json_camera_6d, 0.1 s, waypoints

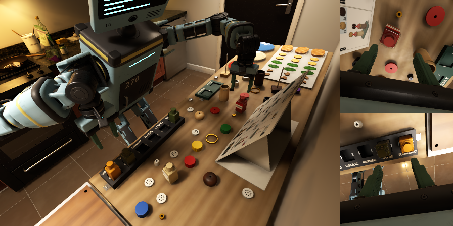R -211 89 618, 10 76 64, -63 55 -55, 55. L 343 -123 879, 10 77 63, -79 -32 52, 68. Base. Camera 1479, -10 -76 -64
{"right": {"position": [-0.211, 0.089, 0.618], "rotation": [0.767, 0.348, -0.539, -0.633, 0.548, -0.547], "gripper": 0.055}, "left": {"position": [0.343, -0.123, 0.879], "rotation": [-0.608, 0.552, -0.572, -0.788, -0.325, 0.524], "gripper": 0.068}, "base": [0.000, 0.000, 0.000]}

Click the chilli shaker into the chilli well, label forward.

{"right": {"position": [-0.212, 0.090, 0.618], "rotation": [0.766, 0.340, -0.546, -0.633, 0.548, -0.547], "gripper": 0.055}, "left": {"position": [0.349, -0.109, 0.876], "rotation": [-0.663, 0.526, -0.533, -0.741, -0.358, 0.569], "gripper": 0.068}, "base": [0.001, 0.000, 0.000]}
